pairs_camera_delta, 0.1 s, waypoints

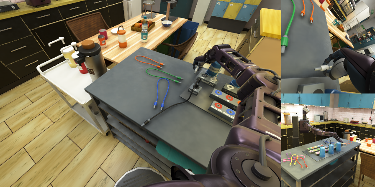R 359 -155 715, 17 60 78, -27 -74 62, 0, tips 9 30 104, 22 47 105, 5 37 56, -8 33 51, -17 33 46. Base. Head -20 50. Camera 488, 0 -64 -77

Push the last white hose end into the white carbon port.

position x=+0 y=-1 z=-2 rotation rx=+0.0 ry=+0.0 rz=+0.0 thumb thumb_x=+8 thumb_y=+18 thumb_z=-7 index index_x=-5 index_y=-17 index_z=-8 middle middle_x=+0 middle_y=+0 middle_z=-2 ring ring_x=+0 ring_y=+0 ring_z=-2 little little_x=+0 little_y=+0 little_z=-2 | base forward=+0 left=-1 turn_left=+0.0
